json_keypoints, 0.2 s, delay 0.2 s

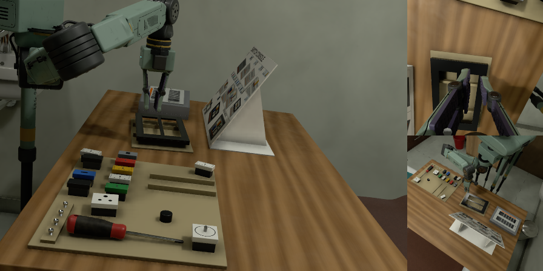R 506 93 125, 1 1 -100, -87 -50 -1, 16. Base. Camera 939 -1144 454, -21 93 -29, 96 26 14
{"arm": {"points": [505.3, 92.3, 245.1, 521.6, 102.3, 125.3, 490.2, 84.1, 124.9]}, "base": [0.0, 0.0, 0.000]}

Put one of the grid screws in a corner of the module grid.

{"arm": {"points": [519.5, -28.3, 245.3, 535.2, -18.1, 125.4, 505.3, -38.8, 125.2]}, "base": [-0.1, 0.1, 0.000]}
